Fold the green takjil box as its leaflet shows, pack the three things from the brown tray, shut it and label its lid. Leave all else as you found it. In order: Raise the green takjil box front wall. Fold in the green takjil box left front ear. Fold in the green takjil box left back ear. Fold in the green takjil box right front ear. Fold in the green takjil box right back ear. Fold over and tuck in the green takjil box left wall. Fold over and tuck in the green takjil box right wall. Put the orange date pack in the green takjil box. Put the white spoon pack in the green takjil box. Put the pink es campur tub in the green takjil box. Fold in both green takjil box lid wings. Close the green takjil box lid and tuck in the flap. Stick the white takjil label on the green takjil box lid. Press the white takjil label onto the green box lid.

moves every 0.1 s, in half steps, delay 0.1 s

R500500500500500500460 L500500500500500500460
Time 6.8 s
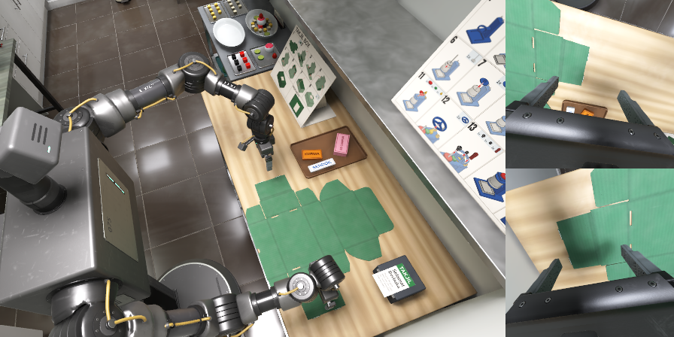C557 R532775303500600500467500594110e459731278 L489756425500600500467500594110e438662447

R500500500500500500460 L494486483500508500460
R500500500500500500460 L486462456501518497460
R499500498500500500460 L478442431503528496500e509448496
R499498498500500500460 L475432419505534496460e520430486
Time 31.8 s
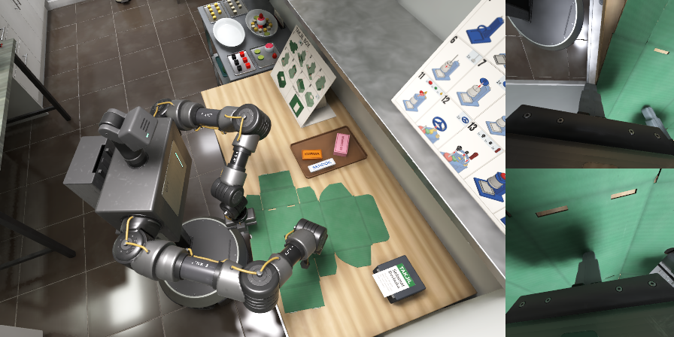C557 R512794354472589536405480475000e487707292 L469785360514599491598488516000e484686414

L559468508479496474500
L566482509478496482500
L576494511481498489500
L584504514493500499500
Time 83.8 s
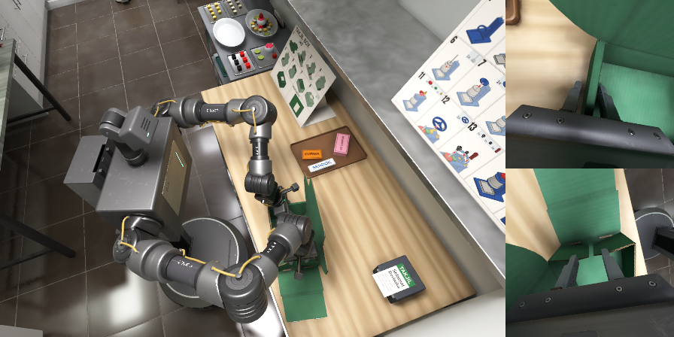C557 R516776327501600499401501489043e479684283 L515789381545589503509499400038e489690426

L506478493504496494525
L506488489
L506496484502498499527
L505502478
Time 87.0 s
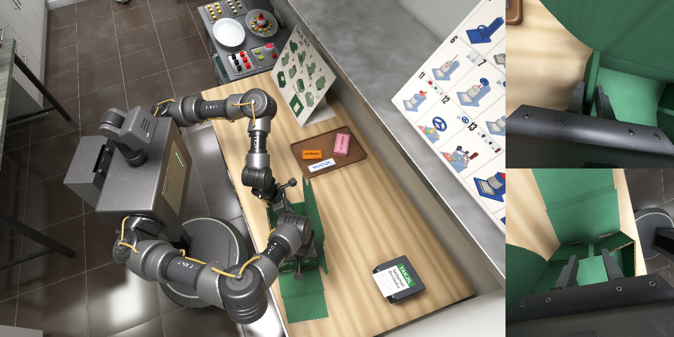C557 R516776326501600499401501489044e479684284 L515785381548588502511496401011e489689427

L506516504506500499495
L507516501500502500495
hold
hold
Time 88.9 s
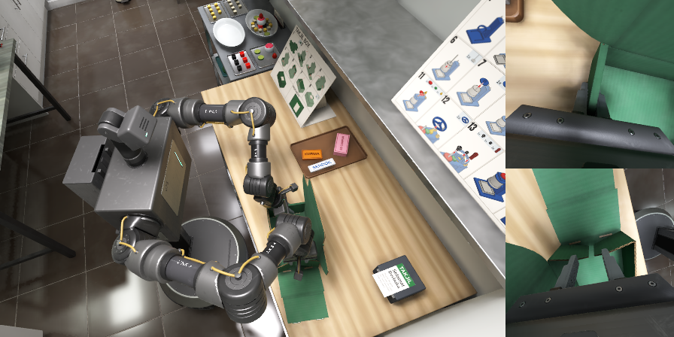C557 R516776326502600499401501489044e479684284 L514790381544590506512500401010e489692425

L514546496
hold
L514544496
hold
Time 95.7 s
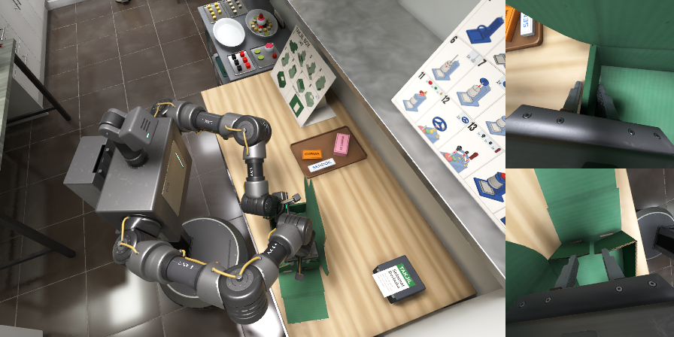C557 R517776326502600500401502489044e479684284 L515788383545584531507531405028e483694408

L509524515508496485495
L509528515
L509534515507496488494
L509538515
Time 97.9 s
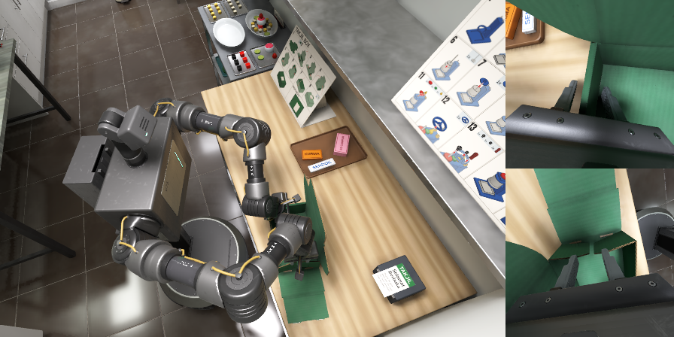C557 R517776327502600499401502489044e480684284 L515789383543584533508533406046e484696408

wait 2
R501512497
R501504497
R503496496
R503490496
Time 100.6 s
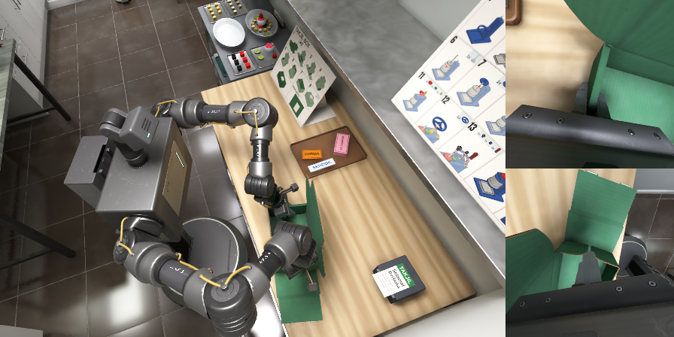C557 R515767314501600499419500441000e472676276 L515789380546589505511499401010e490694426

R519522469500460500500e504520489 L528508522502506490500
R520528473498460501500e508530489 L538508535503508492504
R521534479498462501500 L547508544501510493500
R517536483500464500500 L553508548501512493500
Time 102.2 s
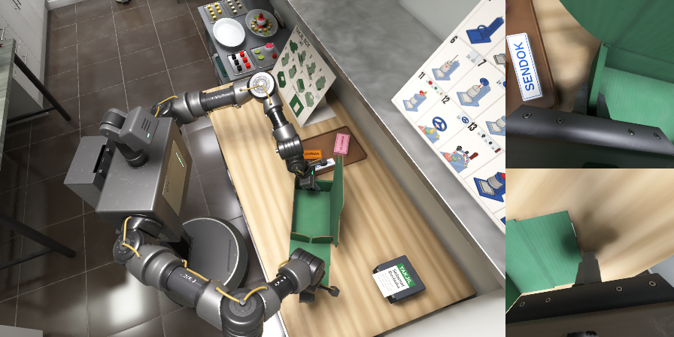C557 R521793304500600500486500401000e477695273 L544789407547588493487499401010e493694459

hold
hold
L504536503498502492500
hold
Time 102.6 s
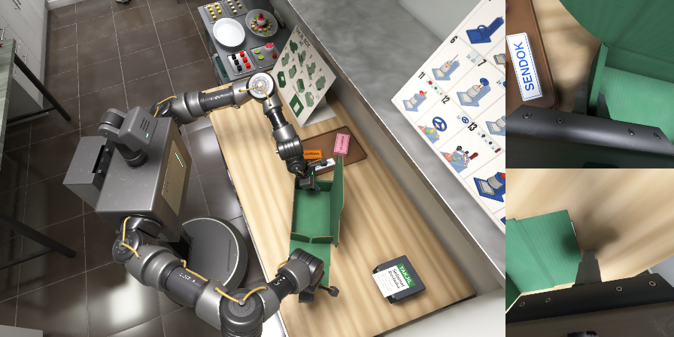C557 R521793304500600500486500401000e477695273 L544789406547588494487500401010e493694458

hold
hold
hold
R504500503
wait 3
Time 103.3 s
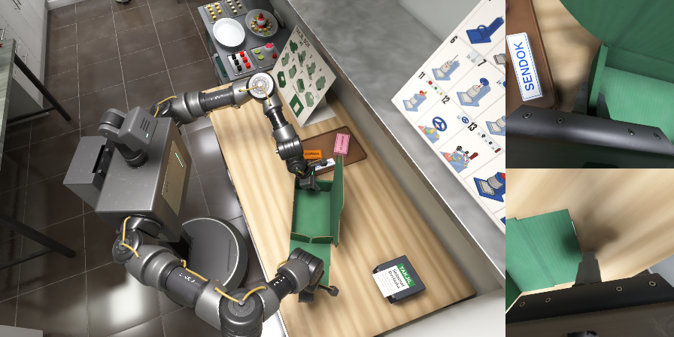C557 R521792305500600500486500401000e477695273 L544789406547588494487500401010e493694458

R504514503
R501522506
R502520508
R505512511
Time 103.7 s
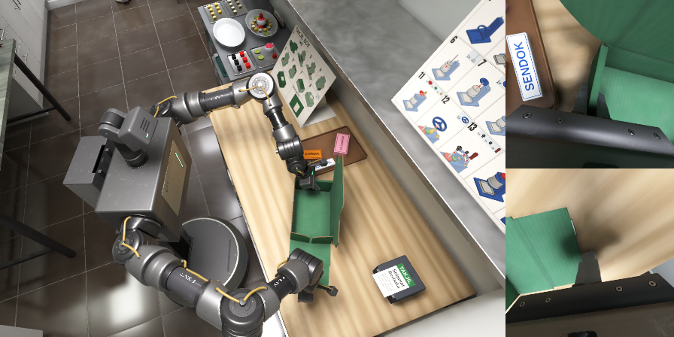C557 R520795305500600500486500401000e477697273 L544789406547588494487500401010e493694458

R506506513
R506504513
R506500508
R506496508503498501500
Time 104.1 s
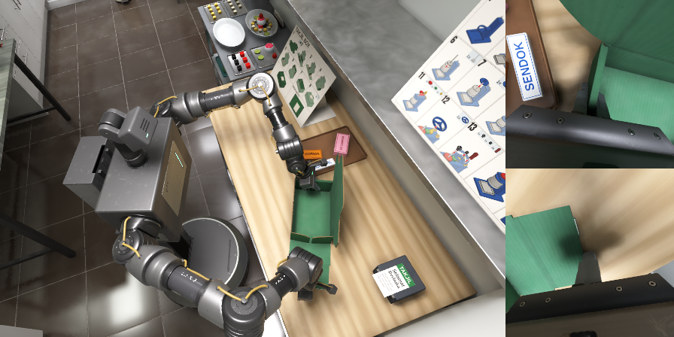C557 R520795306500600499486499401000e478697274 L544789406547588494487500401010e493694458

R507486510513498499500
R506478513523500498500
R506472517531500496500
R508470521536500496500
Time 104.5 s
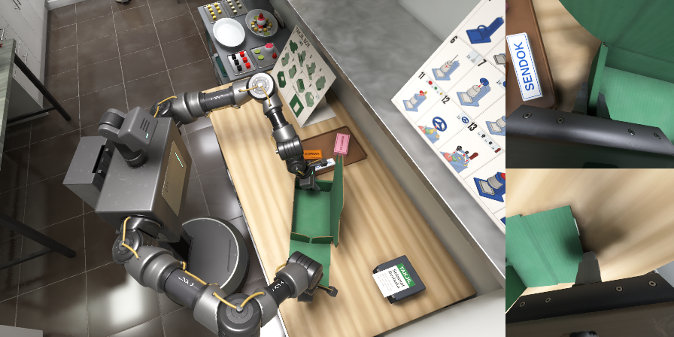C557 R520791307502599511486512402000e474697267 L544789406547588494487500401010e493694458

R509466529538498496500
R510464535538498496500
R511466543531498496500
R511474552525500497500
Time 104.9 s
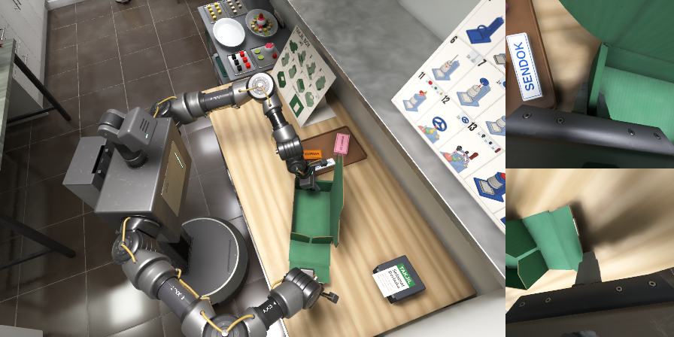C557 R521784311505594534487534407000e467698258 L544789406547588494487500401010e493694458

R513486560
R514496558506500499540
R511500537503500501540
R506504517501500502540
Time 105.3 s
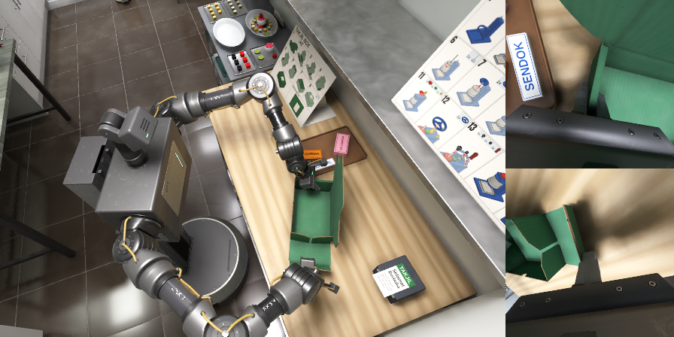C557 R522781321506592540488540409001e469699260 L544789406546588494487500401010e493694458

R504504505501500502540
R504504503500498500530
hold
hold
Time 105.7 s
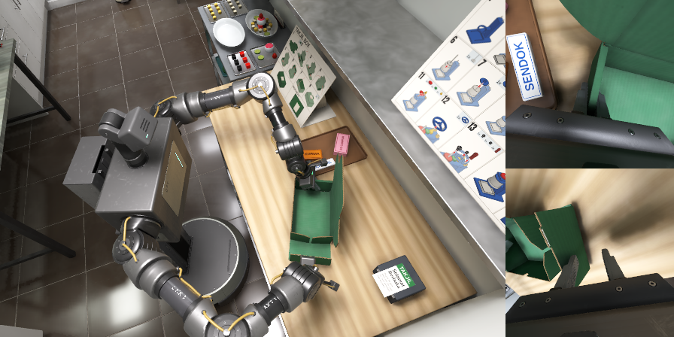C557 R522781321506591540488540409045e469699260 L544789406546588494487500401010e493694458

hold
R504508503498500501500
R504526503486500504500
R505544502474500506500e533488546
R504550500463500506500e544486566
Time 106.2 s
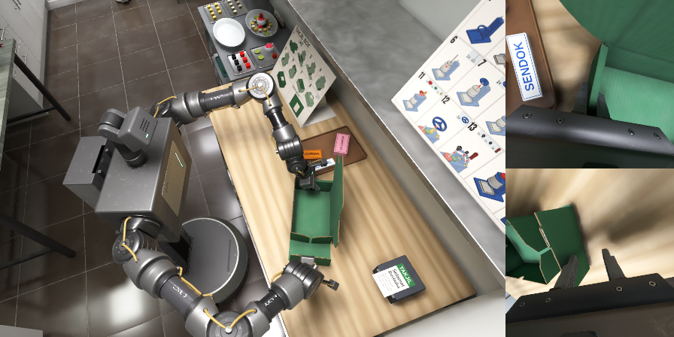C557 R522785321505594532487533406045e472698265 L544789406547588494487500401010e493694458

R505548496459500506500
R504546494457500507500
R503544496459500506500
R504530505473498504500
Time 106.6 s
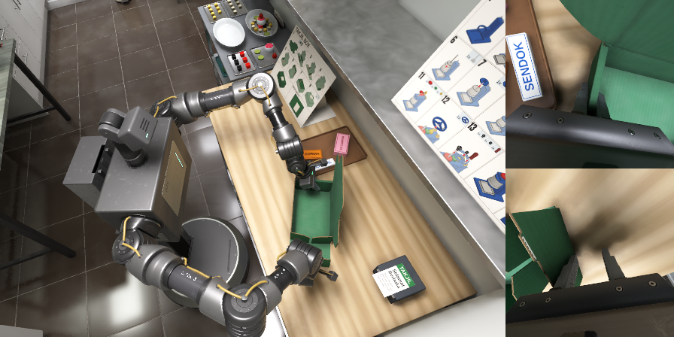C557 R522793320501600505486506401045e481697280 L544789406546588494487500401010e493694458

R505516511
R506506513
R505502511503500501500
R506492513508500494500
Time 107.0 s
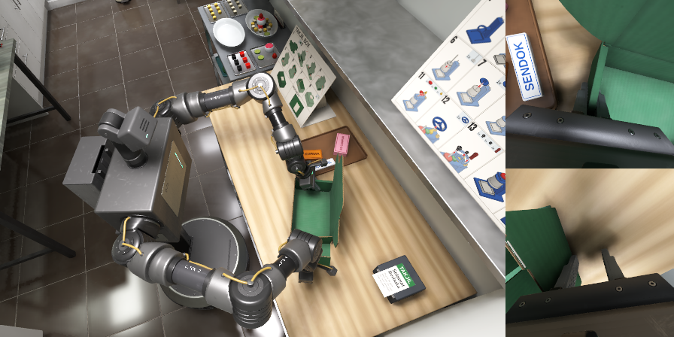C557 R522794320501600501486501401043e482697283 L544789406546588494487500401010e493694458

R507482514512500488500
R507470519518500483500
R507462525521500479500
R511454537525502477500 L505536502
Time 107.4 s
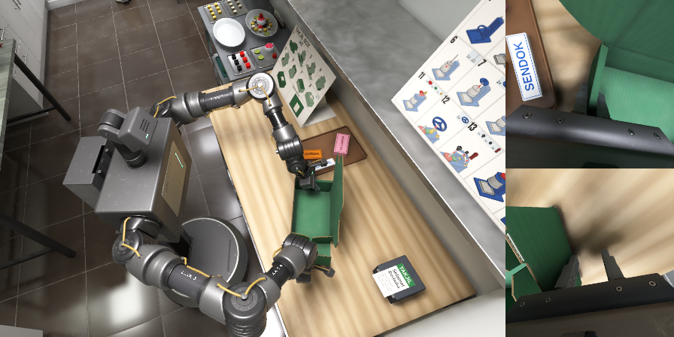C557 R522788322512599510486512402043e477695274 L544789406546588494487500401010e493694458

R510452546525502477500
R513454556521502479500
R514462562517502483500e492488493
R514466564512502488500
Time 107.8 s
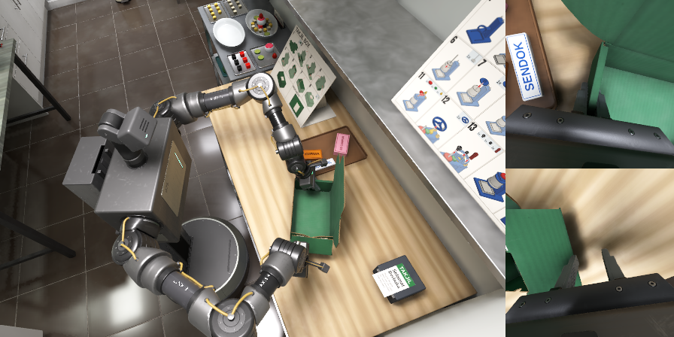C557 R523778330527594523487527405045e473693267 L544789406546588494487500401010e493694458

R514470562
R515472566503500496500
R522474569502502495500
R528492569500502491500
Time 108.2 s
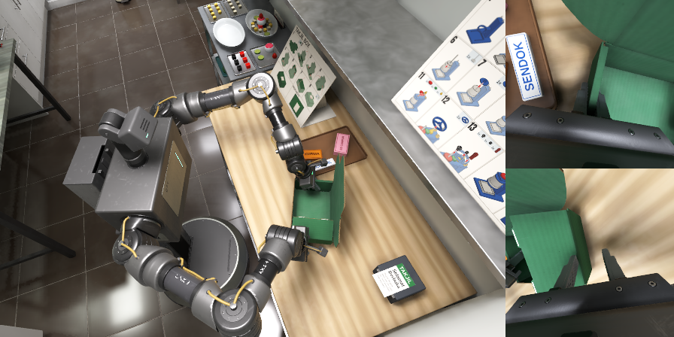C557 R526772343531592525487531406045e477690275 L544789406546588494487500401010e493694458

R532514563498504490500
R532534545492504488500
R531544528485504487500
R530552508476504487500e528508569
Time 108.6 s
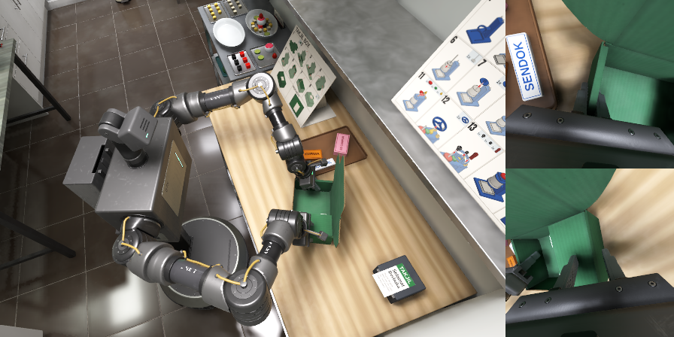C557 R530775353539590520487527405046e483692286 L544789406546588494487500401010e493694458

R531554496467504487462
R530552488465504487500
R525548482466502489500
R517540479475502494500
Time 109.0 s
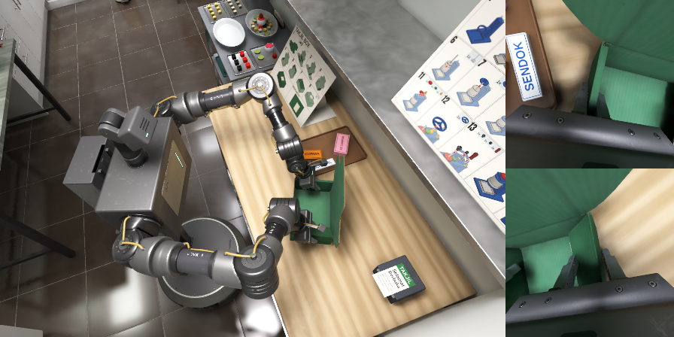C557 R535785352547588500487507401032e488694301 L544789406546588493487500401010e493694458

R508524483484502499500
hold
hold
hold
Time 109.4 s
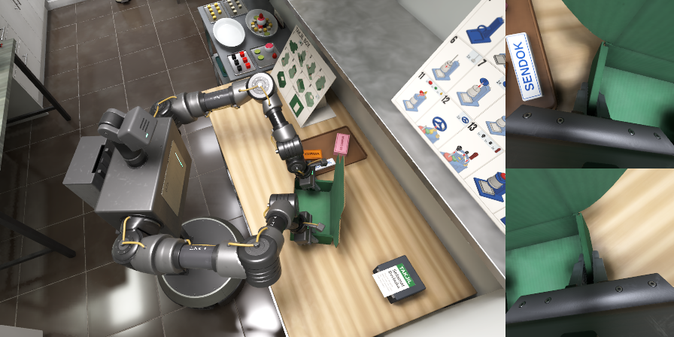C557 R535786350549587493486500401011e488694305 L544789406546588494487500401010e493694458

R507510497
hold
hold
hold
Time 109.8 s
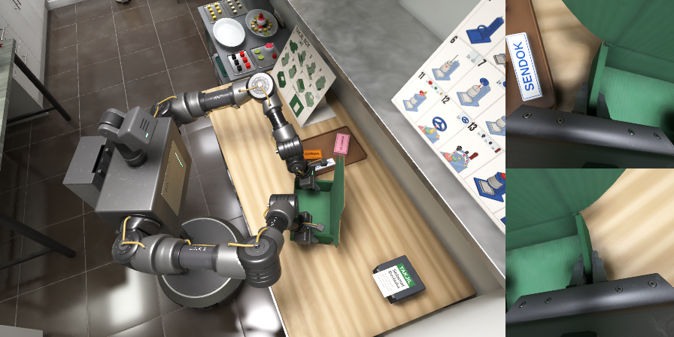C557 R535786350549587493486500401010e488694305 L544789406546588494487500401010e493694458

hold
hold
hold
hold
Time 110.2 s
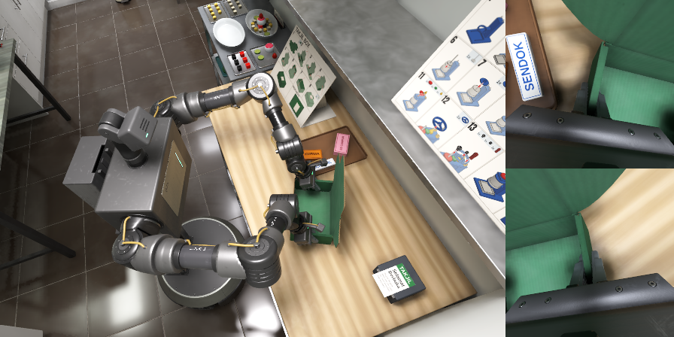C557 R535786350549587493486500401009e488694305 L544789406546588494487500401010e493694458

hold
hold
hold
hold
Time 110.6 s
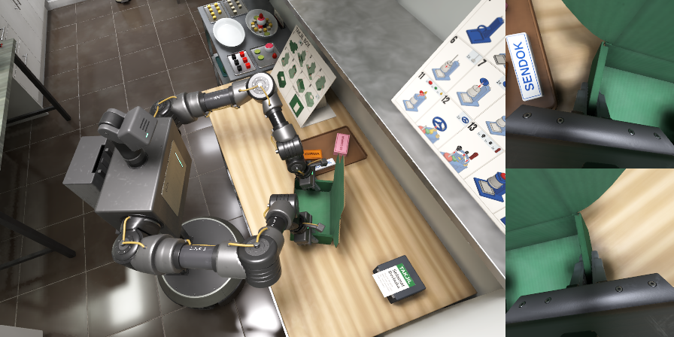C557 R535787350548587493486500401009e488694305 L544789406546588494487500401010e493694458

hold
R506508499500500500495
hold
R507508501499498503495
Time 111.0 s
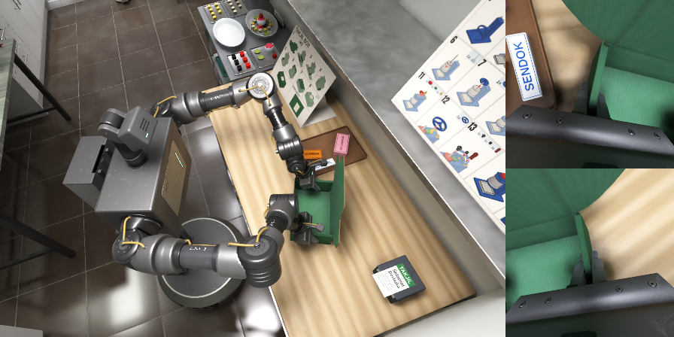C557 R535787350549587493486500401009e489694305 L544789406546588494487500401010e493694458

hold
hold
R507508501501500502500
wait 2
R507508501501500502507
R508510503
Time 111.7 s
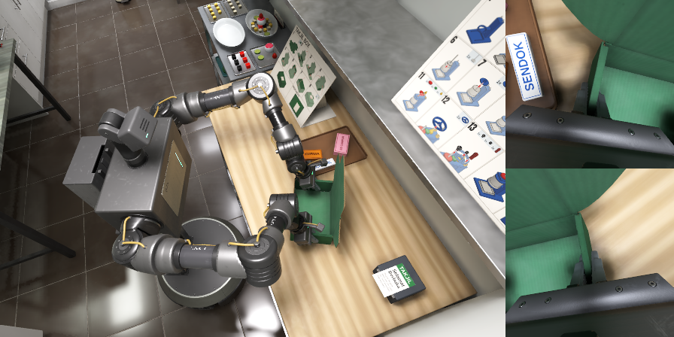C557 R535787350549587493486499401008e489694305 L544789406546588494487500401010e493694458

R508516503
R508524503
R508530503
R506532504
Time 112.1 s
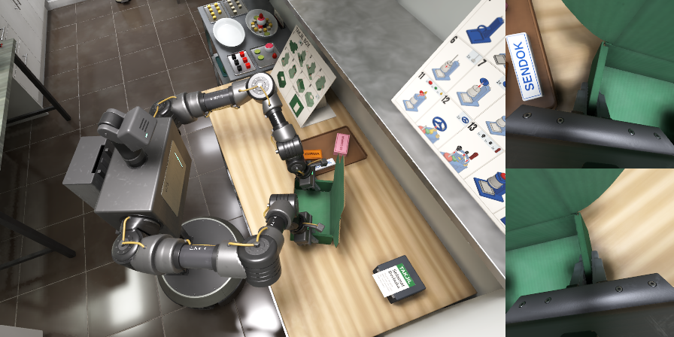C557 R535787349549587492486499401009e489695305 L544789406546588494487500401010e493694458

R506536504
R507540506
R509542505
R509540505
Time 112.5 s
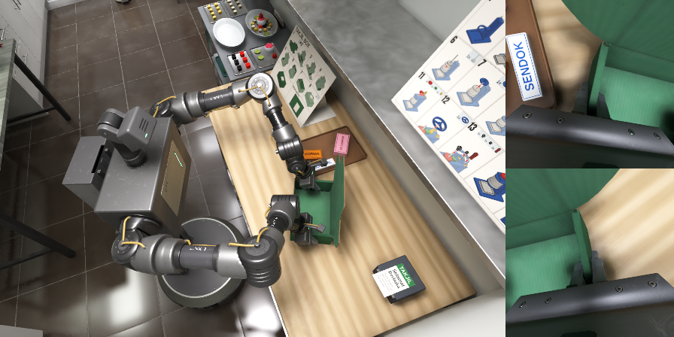C557 R535789350546589493485500401010e489697305 L544789406546588494487500401010e493694458

hold
R511536504
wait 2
R510520502499498494519 L500524500498502490519
R511500499 L497506499
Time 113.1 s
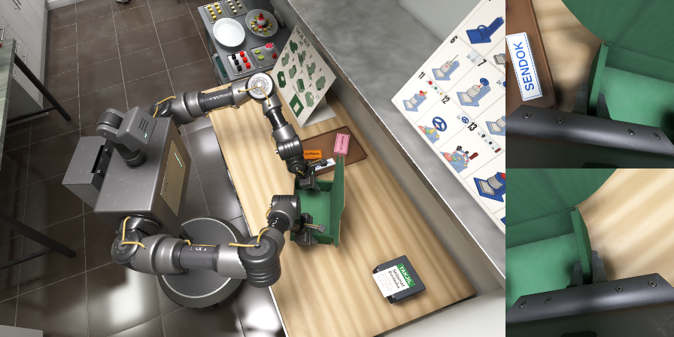C557 R535790350545589493485500401010e489697305 L544789406546588494487500401010e493694458

R511466499 L497474499
R508430498e488446493 L500436500
R500402500e481426493 L501406497
R492400493 L495398503500500496540
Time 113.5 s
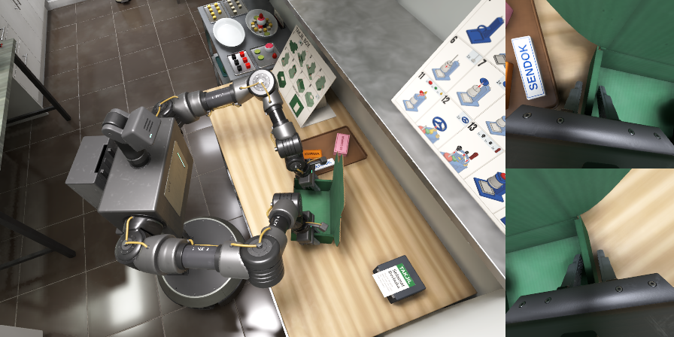C557 R537781350547588493486500401029e487687304 L544782407548587493486500401029e491686461

R475428465 L490418536501498502540
R459458435 L487440572501496506528
R447474421 L485468600500494509500e469468585
R444476418 L481486610500494509500
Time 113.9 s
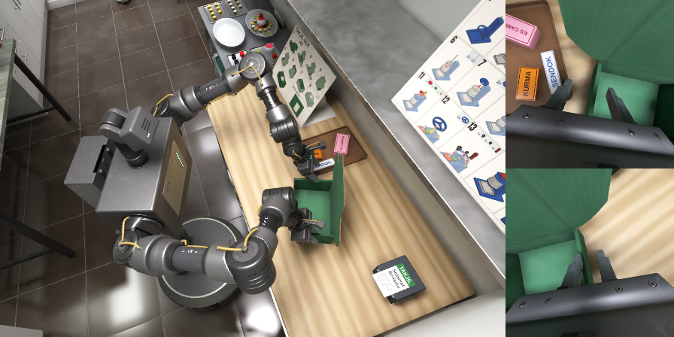C557 R530767341548588493486500401029e481679292 L542766416547588494488500401070e485677472

R441474417 L484500616500494509500
R444474418 L493508616501492511500
R450478426e450480426 L512522609501492511500
R461484441 L526532594502494510500e492542553
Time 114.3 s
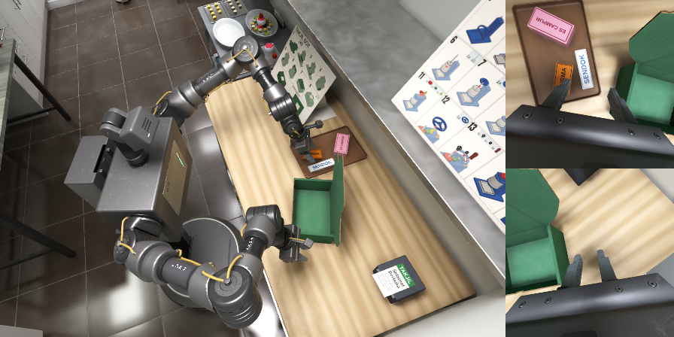C557 R519761325548587493486500401029e471675275 L539766439541591496493499400070e480678490

R477492465 L523548562502494508500
L510552531501496506500
R499502498 L503538507502498504500
hold
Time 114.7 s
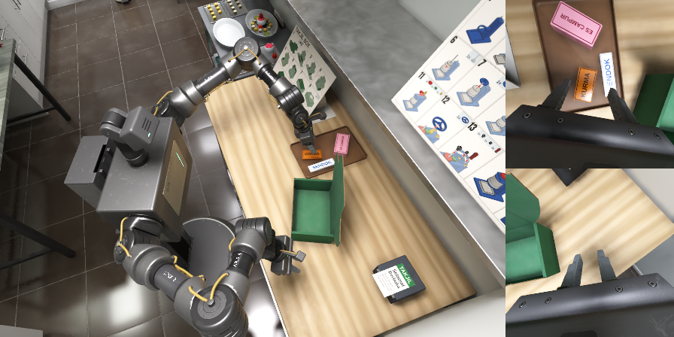C557 R515760318548587493486500401029e467674270 L543775450536593498496499400070e481686493

L499502498
hold
hold
hold
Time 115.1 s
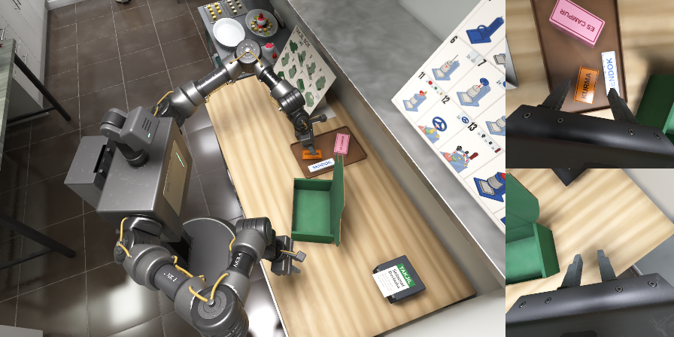C557 R515760318548588493486500401029e467674270 L543776450536593499496500400070e481686493

hold
R496500500 L496500502
hold
hold
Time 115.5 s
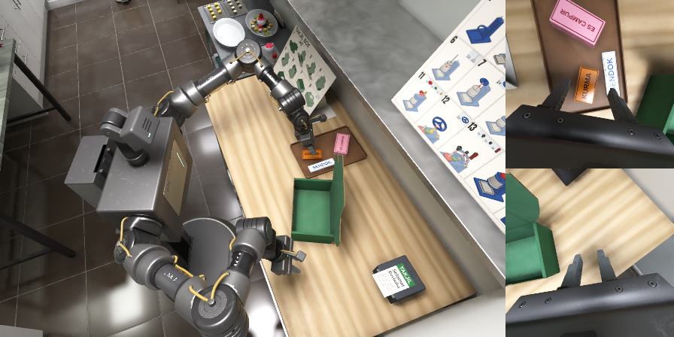C557 R514760318548588493486500401029e467673271 L543776450536593499496500400070e481686493

hold
hold
R499500498 L499524503500498500500
L495548504
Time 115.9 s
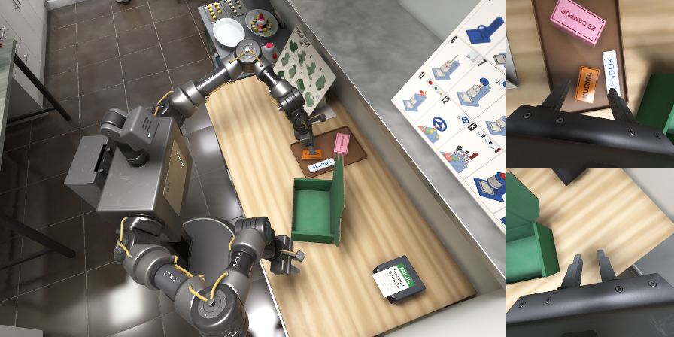C557 R514760318548588493486500401029e467673270 L543777450536593499497500400070e481687493

L494564507500498500500
L495566504500498500500
L497560504
L498548501e504546509
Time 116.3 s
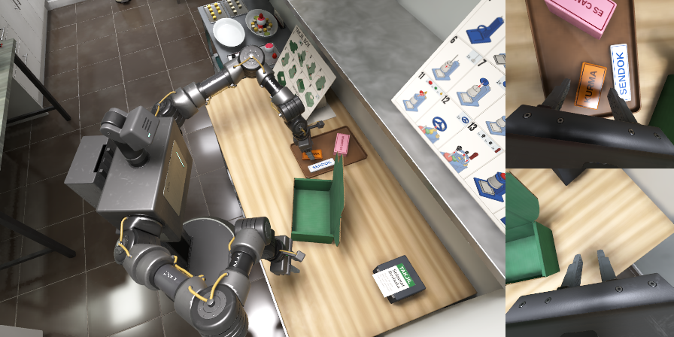C557 R514760318548588493486500401029e467673270 L542790451536593500498500400070e483695493

L498526501
L498510501
hold
L499500498500500500476
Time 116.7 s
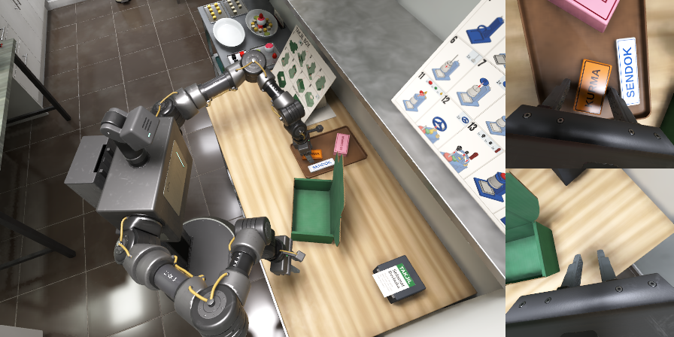C557 R514760318548588493486500401029e467673270 L542793452536593500498500400070e483699494

hold
hold
hold
hold
